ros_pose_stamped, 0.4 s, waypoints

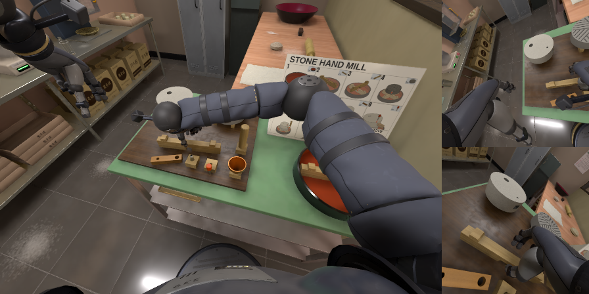R 538 67 75, 0 0 -100, 96 -27 0, 43, tips 15 18 124, 24 75 125, 6 76 125, -10 40 66, -21 39 60. L 501 271 276, -26 -4 -97, -95 -16 26, 96, tips 15 12 123, 23 -106 124, 6 -106 125, -10 -40 66, -21 -39 60. Base. Head -7 52. Camera 125 -9 528, 62 -7 -78, -12 -99 0
right_pose: {position: {x: 0.5384, y: 0.0673, z: 0.0748}, orientation: {x: 0.795, y: 0.606, z: 0.000, w: 0.001}}
right_gripper: {position: 0.0426}
right_thumb: {thumb_x: 0.0152, thumb_y: 0.0179, thumb_z: 0.1242}
right_index: {index_x: 0.0241, index_y: 0.0755, index_z: 0.1254}
right_middle: {middle_x: 0.0065, middle_y: 0.0755, middle_z: 0.1250}
right_ring: {ring_x: -0.0098, ring_y: 0.0402, ring_z: 0.0660}
right_little: {little_x: -0.0214, little_y: 0.0389, little_z: 0.0596}
left_pose: {position: {x: 0.5006, y: 0.2708, z: 0.2763}, orientation: {x: 0.759, y: -0.638, z: -0.084, w: 0.101}}
left_gripper: {position: 0.0960}
left_thumb: {thumb_x: 0.0151, thumb_y: 0.0123, thumb_z: 0.1230}
left_index: {index_x: 0.0233, index_y: -0.1056, index_z: 0.1243}
left_middle: {middle_x: 0.0059, middle_y: -0.1061, middle_z: 0.1253}
left_ring: {ring_x: -0.0098, ring_y: -0.0399, ring_z: 0.0661}
left_little: {little_x: -0.0215, little_y: -0.0390, little_z: 0.0597}
base: {forward: 0.0000, left: 0.0000, turn_left: 0.000}
head: {pan: -0.120, tilt: 0.902}

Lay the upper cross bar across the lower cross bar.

right_pose: {position: {x: 0.5378, y: 0.0668, z: 0.0547}, orientation: {x: 0.795, y: 0.606, z: 0.001, w: 0.000}}
right_gripper: {position: 0.0295}
right_thumb: {thumb_x: 0.0153, thumb_y: 0.0247, thumb_z: 0.1242}
right_index: {index_x: 0.0241, index_y: 0.0672, index_z: 0.1254}
right_middle: {middle_x: 0.0065, middle_y: 0.0685, middle_z: 0.1250}
right_ring: {ring_x: -0.0098, ring_y: 0.0402, ring_z: 0.0658}
right_little: {little_x: -0.0213, little_y: 0.0390, little_z: 0.0589}
left_thumb: {thumb_x: 0.0150, thumb_y: 0.0119, thumb_z: 0.1231}
left_index: {index_x: 0.0226, index_y: -0.1056, index_z: 0.1243}
left_middle: {middle_x: 0.0055, middle_y: -0.1062, middle_z: 0.1253}
left_ring: {ring_x: -0.0098, ring_y: -0.0401, ring_z: 0.0661}
left_little: {little_x: -0.0213, little_y: -0.0390, little_z: 0.0596}
base: {forward: -0.0001, left: 0.0000, turn_left: 0.000}
